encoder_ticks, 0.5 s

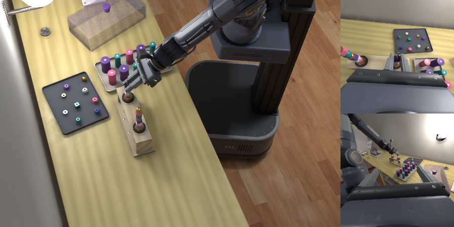R joints 17 2 -11 151 73 72 24, 268 -78 301, 33 94 -10, 94 -33 -6, 110. L joints 65 19 32 123 18 -19 133, 451 466 162, 69 28 -67, 38 -92 0, 17. Torso joints 522. Base. Camera 289 1452 1537, 1 -54 -84, -100 -6 3
2242,2073,1921,3770,2875,2863,2321,110,2793,2266,2414,3449,2258,1832,3557,17,522,0,0,2048

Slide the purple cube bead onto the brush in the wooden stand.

2242,2073,1921,3770,2875,2863,2321,110,2797,2282,2416,3449,2248,1818,3558,28,522,0,0,2048
